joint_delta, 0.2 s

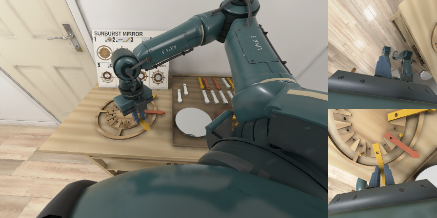R joints 118 40 -114 123 -74 75 72, 361 -136 864, 0 -1 -100, 7 -100 1, 13. L joints 135 63 -109 125 -61 96 -122, 328 247 975, -2 -1 -100, -3 -100 1, 0. Torso joints 259. Base. Head -37 46. Camera 94 -49 1189, 56 -42 -72, -61 -80 0

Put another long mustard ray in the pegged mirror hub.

R495493501497498495504487 L500501500500500500500501 B500500500
